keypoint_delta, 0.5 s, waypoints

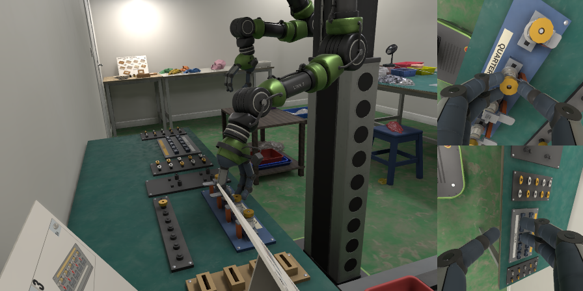R 52 201 1297, -42 88 -22, -78 -48 -40, 26, tips 0 -22 145, 12 21 147, -12 21 147. L 21 379 741, 2 100 1, -76 2 -65, 16, tips 0 17 145, 12 -16 146, -12 -15 147. Base. Camera 450, -2 31 95, 100 6 0

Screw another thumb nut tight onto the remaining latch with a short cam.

R500500500497498498504502501t500501500i500500500m500500500 L501501499501499493495499511t500502500i500498500m500498500 B500500499
